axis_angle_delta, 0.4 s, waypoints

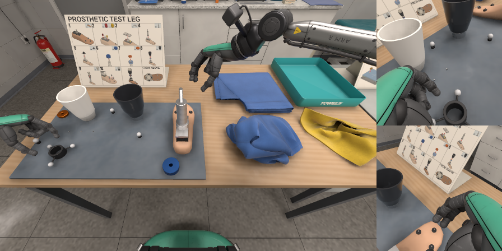R 540 -33 995, -22 42 -88, 88 47 0, 40, tips 14 19 124, 24 74 125, 7 74 126, -10 41 66, -21 39 60. L 407 452 863, -22 -41 -88, -89 46 0, 37, tips 15 -12 124, 15 -82 125, 6 -44 74, -10 -40 66, -21 -39 60. Base. Head 0 42. Camera 148 0 1266, 63 0 -77, 0 -100 0

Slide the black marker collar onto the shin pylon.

right position: 0.0 0.0 -0.6; rotation: -0.32 0.01 0.95 1.6; thumb: 0.0 -0.1 0.0; index: 0.1 0.1 0.0; middle: 0.0 0.1 0.0; little: 0.0 0.0 0.0
left position: 0.0 0.0 0.0; gripper: 3.7; thumb: 0.0 0.0 0.0; middle: 0.0 0.0 0.0; ring: 0.0 0.0 0.0; little: 0.1 0.1 0.0
base: 0.0 0.0 0.0
